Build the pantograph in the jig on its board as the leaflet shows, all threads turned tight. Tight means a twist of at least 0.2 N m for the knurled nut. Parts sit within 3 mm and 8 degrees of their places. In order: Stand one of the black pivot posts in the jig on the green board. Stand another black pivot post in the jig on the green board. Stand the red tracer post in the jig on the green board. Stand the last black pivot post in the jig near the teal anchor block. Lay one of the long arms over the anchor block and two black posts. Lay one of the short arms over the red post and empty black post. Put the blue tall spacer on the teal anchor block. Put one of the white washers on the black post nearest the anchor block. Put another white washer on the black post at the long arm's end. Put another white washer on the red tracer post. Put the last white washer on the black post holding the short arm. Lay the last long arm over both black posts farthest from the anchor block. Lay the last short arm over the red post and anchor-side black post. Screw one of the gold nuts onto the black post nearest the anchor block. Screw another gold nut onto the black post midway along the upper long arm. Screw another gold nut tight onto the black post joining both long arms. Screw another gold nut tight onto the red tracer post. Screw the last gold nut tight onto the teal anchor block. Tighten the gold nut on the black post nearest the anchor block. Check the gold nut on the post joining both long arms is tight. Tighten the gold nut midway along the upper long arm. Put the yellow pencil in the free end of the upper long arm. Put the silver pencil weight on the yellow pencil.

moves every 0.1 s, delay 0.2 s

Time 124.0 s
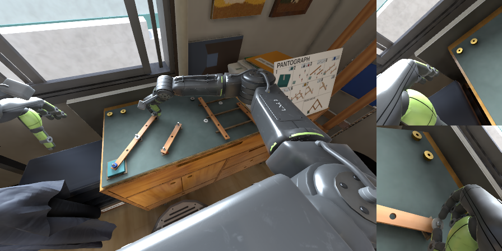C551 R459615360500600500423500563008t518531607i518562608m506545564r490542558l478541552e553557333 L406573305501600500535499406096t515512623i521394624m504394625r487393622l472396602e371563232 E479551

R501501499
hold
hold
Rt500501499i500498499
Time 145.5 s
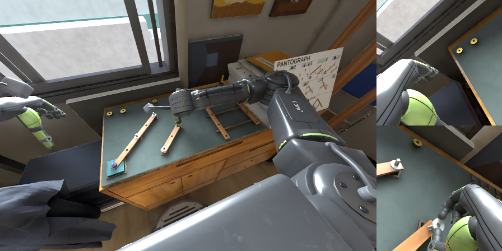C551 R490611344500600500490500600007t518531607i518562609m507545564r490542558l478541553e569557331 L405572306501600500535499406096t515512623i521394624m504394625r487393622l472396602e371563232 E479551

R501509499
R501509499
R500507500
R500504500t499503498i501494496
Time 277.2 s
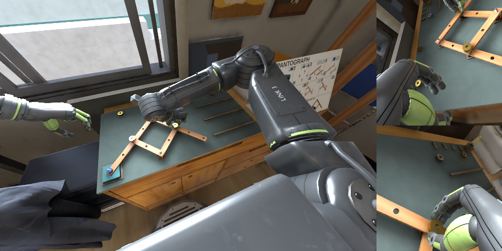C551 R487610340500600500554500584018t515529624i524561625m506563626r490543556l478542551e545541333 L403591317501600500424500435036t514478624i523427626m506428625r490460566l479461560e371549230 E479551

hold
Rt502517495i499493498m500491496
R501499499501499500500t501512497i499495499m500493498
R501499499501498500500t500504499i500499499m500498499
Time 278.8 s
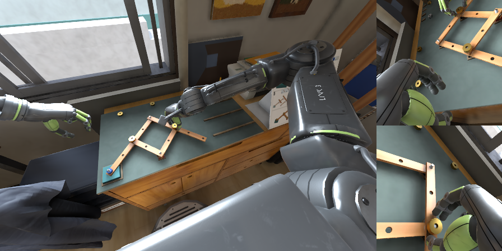C551 R487611339501600500430501572033t515523625i524571625m507571626r490541563l478539559e574537329 L403592317501600500424500435036t514478624i523427626m506428625r490460566l479461560e370549230 E479551

R500497500500469501500e502490497
R501499500500473501500r500500501
R501499500501474501500e504518502
R501500499500471500500e507535504
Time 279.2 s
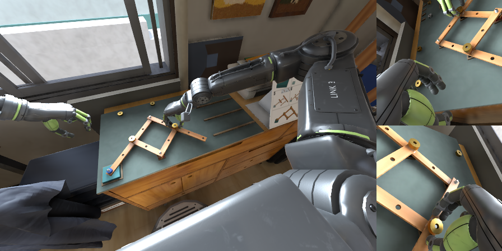C551 R487610339501600499404501528033t515523625i524571625m507571626r490541565l478539560e579532326 L403592317501600500424500435036t514478624i523427626m506428625r490460566l479461560e370549230 E479551

R502500499500467500500e503541505
R501499499500465501500
R501499499500461500500
R500499498500453500500
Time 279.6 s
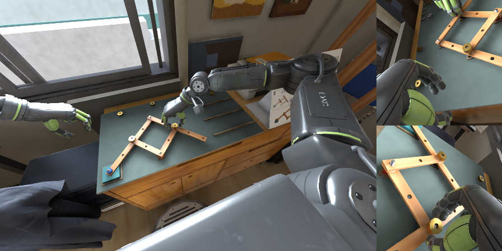C551 R487611339500600500401500484033t515523625i524571625m507571626r490541565l478539560e581544327 L403592317501600500424500435036t514478624i523427626m506428625r490460566l479461560e370549230 E479551

R500499498500446500500e459512512
R501499499501443500500
R501499499501443500500
R501499499501443499500e445500505
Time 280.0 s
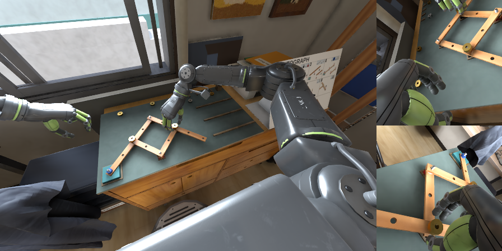C551 R487610339500600500436500423033t515523625i524571625m507571626r490541565l478539560e569552331 L403592317500600500424500435036t514478624i523427626m506428625r490460566l479461560e370549230 E479551

R501499500501453499500
R502499500501475499500
hold
hold
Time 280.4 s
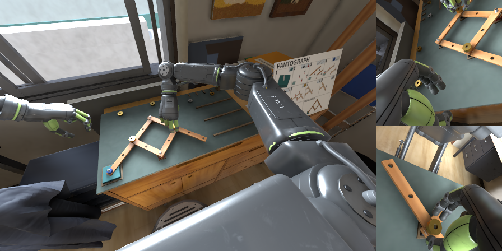C551 R487610339499600500504500400033t515523625i524571625m507571626r490541565l478539560e550553334 L403592317501600500424500435036t514478624i523427626m506428625r490460566l479461560e370549230 E479551

hold
hold
R500499500500501500500t500505500i500495500m500494500
R500500500
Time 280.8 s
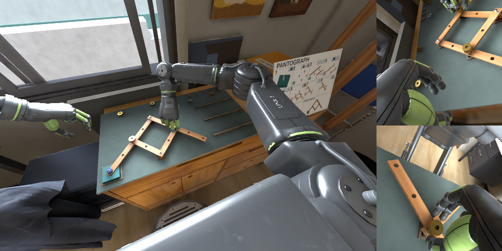C551 R487610339500600500506500400033t515523625i524571625m507571626r490541565l478539560e548553333 L403591317501600500424500435036t514478624i523427626m506428625r490460566l479461560e370549230 E479551

R500500499500501500500t500505500i500494500m500494500
R501499499500501500500t500505500i500494500m500494500
R501499499500501500500t500500499i500494500m500494500
R501499499500501500500i500494500m500499499
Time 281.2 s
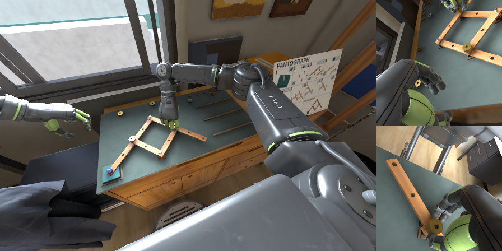C551 R487611339500600500505500400023t515527625i524565626m507565626r490541565l478539560e548553333 L403592317501600500424500435036t514478624i523427626m506428625r490460566l479461560e370549230 E479551

R501499500500501500500t500505499i499498499m500496498
R502499500500503500500t501515497i499496498m499494497r500500499l501501498
R502499500500508501500t502522494i498494497m499491496r500500497
R501499499500514501500t501517496i499494498m499492497l501501497
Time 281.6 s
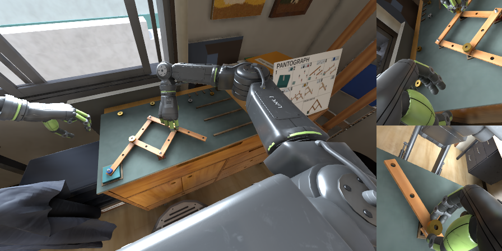C551 R487610339500600500503500400021t515527624i524561626m507563626r490541565l478539560e548553334 L403592317501600500424500435036t514478624i523427626m506428625r490460566l479461560e370549230 E479551

R501499499500523500500t501515496r500500497e518499500
R501499499500530500500i499493498m500491497r500500497l501500498
R501499499500532500500t502515496l500500498
R501499499500533501500t502516495r500500497l500500498e530497497
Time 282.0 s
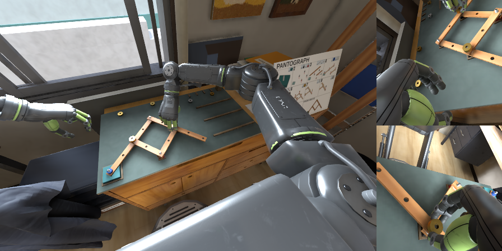C551 R487611339500600500476500403018t515529624i524562625m506563626r490541562l479540556e553553333 L403592317501600500424500435036t514478624i523427626m506428625r490460566l479461560e370549230 E479551

R501499500500533501500i498493498m500490496l500500498
R501499500500533500500t502517495r500501497l500501498
R501499500500533500500i498492498l500501498
R501499499500533501500i499492497r500501498l500501498e524491493
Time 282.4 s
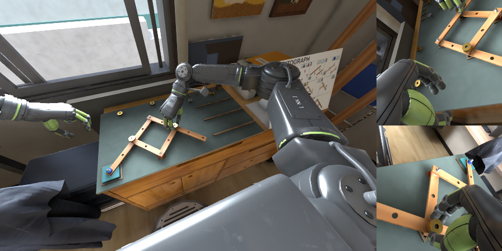C551 R486610339500600500433500426018t515529624i524562625m506563626r490541559l479540554e566551332 L403591317501600500424500435036t514478624i523427626m506428625r490460566l479461560e370549230 E479551

R501499499500533501500t502518495i499491497r500501498
R501499500500534500500l500501499
R501499500500533500500t503519494m499489495r500501499
R501499500500533500500
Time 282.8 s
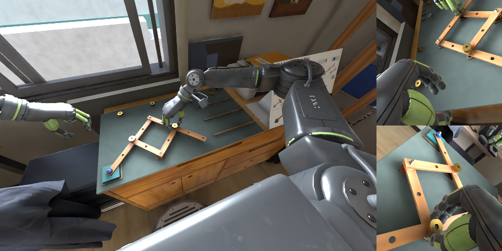C551 R486611339500600500405500467018t514529624i524561625m506563626r490542557l478541552e577548329 L403591317501600500424500435036t514478624i523427626m506428625r490460566l479461560e370549230 E479551

R501499499500532500500e504479496
R501499499500531500500t503520494i498491497e500487498
R500499499500532500500e501501500
R500499500500534500500
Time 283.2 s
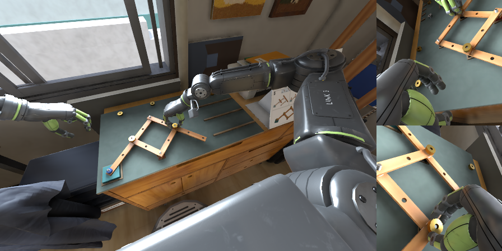C551 R486611339501600500401501515018t515529624i524561625m506563626r490542556l478542551e582541326 L403591317501600500424500435036t514478624i523427626m506428625r490460566l479461560e370549230 E479551

R501499500500533501500
R501499500500534501500
R500499500500534500500
R500499500500533500500
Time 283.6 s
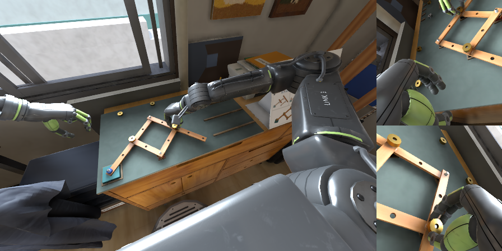C551 R487611339500600499420501560017t515530624i524561625m506563625r490542556l478542551e581542327 L403592317501600500424500435036t514478624i523427626m506428625r490460566l479461560e370549230 E479551

R500499500500534500500e474500509
R501499500500534500500
R501499500501534500500
R501499500500534500500e467501506
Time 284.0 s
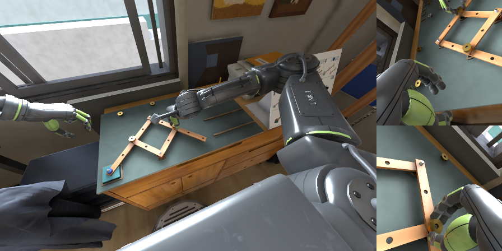C551 R486611339500600499459501591017t515530624i524561625m506563625r490542556l478542551e572545330 L403592317501600500424500435036t514478624i523427626m506428625r490460566l479461560e370549230 E479551

R501499500500533500500e466495504
R501499500500533500500
R501499500500533500500e470502502
R501499500500533500500e470494500
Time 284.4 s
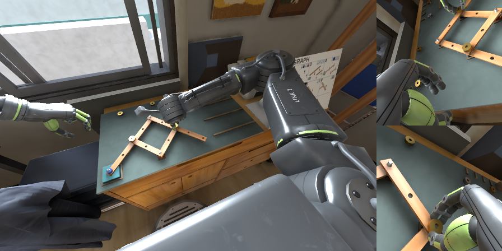C551 R487611339500600499508501600017t515530624i524561625m506563625r490542556l478542551e559544333 L403591317501600500424500435036t514478624i523427626m506428625r490460566l479461560e370549230 E479551

R502499500500522500500
R501499500500509499500e490495499
R502499500500502500500
hold
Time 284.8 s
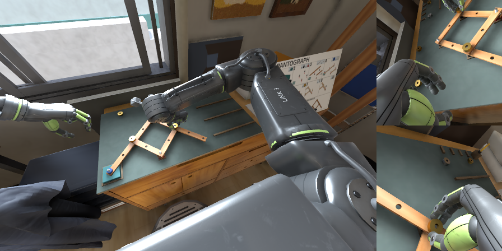C551 R487611339500600499545501590017t514530624i524561625m506563625r490542556l478542551e548543333 L403592317501600500424500435036t514478624i523427626m506428625r490460566l479461560e370549230 E479551

hold
R501499500t503517495m500491497
Rt501507498i499496499m500496499
Rt500499500i500501500m500501500
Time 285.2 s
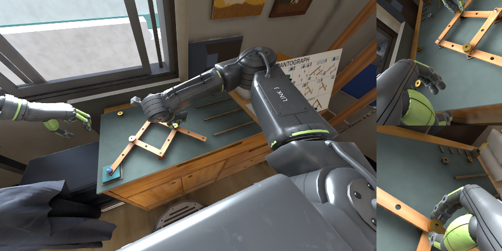C551 R487611340500600499545501589017t514530624i524561625m506563625r490542556l478542551e547542333 L403591317501600500424500435036t514478624i523427626m506428625r490460566l479461560e370549230 E479551

Rt500497500i500503500m500503500
Rt500496500i500505500m500505500
Rt501494500i500509500m500507500r500500503l501498502
Ri500506500r500499504l500499503
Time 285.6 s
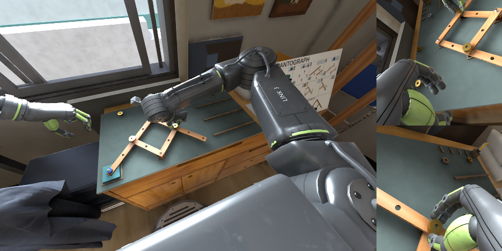C551 R487611340500600499545501589023t514526624i525563625m506565626r490543556l478542551e547542333 L403591317501600500424500435036t514478624i523427626m506428625r490460566l479461560e370549230 E479551

Rt501499500i499504500r500497504l501498506
Rm501500499r500498505
Rr500500504l500500503
Rr500500504l500500502
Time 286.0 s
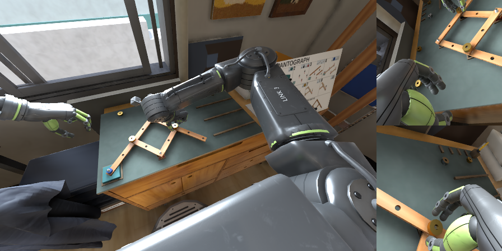C551 R487611340500600499545501589034t515522624i524570625m506571626r490540560l478540556e547542333 L403591317501600500424500435036t514478624i523427626m506428625r490460566l479461560e370549230 E479551

Rl500500502
Rr500500502
hold
hold
Rr500500501
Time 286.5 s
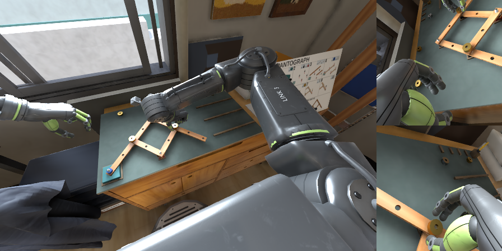C551 R487611340500600499545501589032t515523624i524571625m507570625r490540565l478540559e547542333 L403591317501600500424500435036t514478624i523427626m506428625r490460566l479461560e370549230 E479551

R502499500
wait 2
R500489501500499500500t500499500i500501500m500502500
R497480505500497500500e501484498
R487483518500490500500e497482497
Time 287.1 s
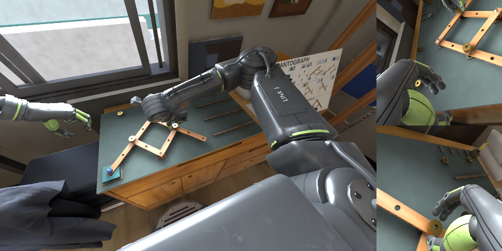C551 R487611340500600499545501589032t515523624i524571625m507570625r490540566l478540559e547542333 L403591317501600500424500435036t514478624i523427626m506428625r490460566l479461560e370549230 E479551

R477490531500482500500t500499500
R472496537500478500500
R470499540501477501500
R469501541501476501500
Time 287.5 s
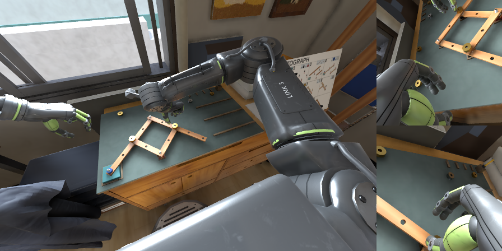C551 R481605347500600499531501595035t515522624i524571625m507572625r490540566l478540559e547537333 L403591317501600500424500435036t514478624i523427626m506428625r490460566l479461560e370549230 E479551

R469502540500476500500e489507500
R469504540501476501500e486509500
R470506540501477501500e482514500
R471507539501477501500e479517499
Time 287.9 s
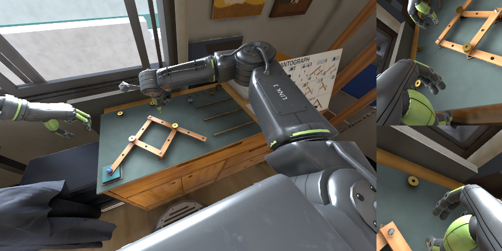C551 R468605365501600499497501600035t515522624i524571625m507572625r490540566l478540559e543539332 L403591317501600500424500435036t514478624i523427626m506428625r490460566l479461560e370549230 E479551

R472508537501478501500e475519497
R481511526501485501500
R490512514501492501500
R497508505501496501500
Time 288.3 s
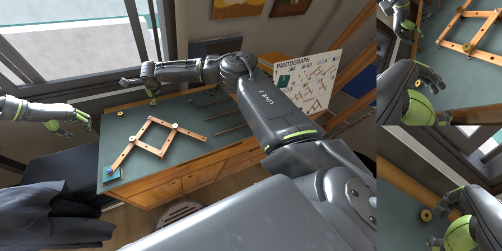C551 R455609382501600499464501593035t515522624i524571625m507572625r490540566l478540559e534546332 L403592317501600500424500435036t514478624i523427626m506428625r490460566l479461560e370549230 E479551

R500501501
hold
hold
R500506499
